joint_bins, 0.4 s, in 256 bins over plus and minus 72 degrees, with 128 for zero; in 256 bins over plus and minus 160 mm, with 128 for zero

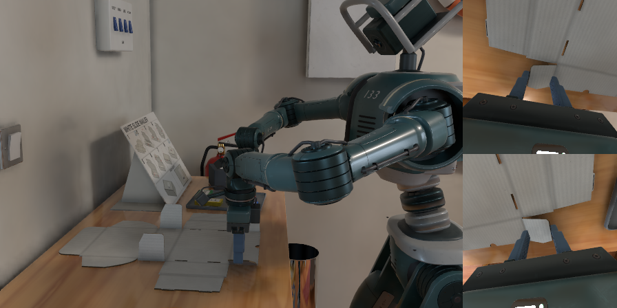R joints 77 46 -93 114 -102 78 -110, 402 -153 47, 1 8 -100, -4 -100 -8, 43. L joints 77 45 -92 111 -101 78 -116, 414 152 48, 0 -8 -100, -4 -100 8, 43. Torso joints 433. Base. Camera 387 1220 480, 4 -98 -19, -100 -5 1

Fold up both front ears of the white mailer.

132 124 130 129 133 129 132 98 131 123 131 129 132 131 133 98 129 128 128 128
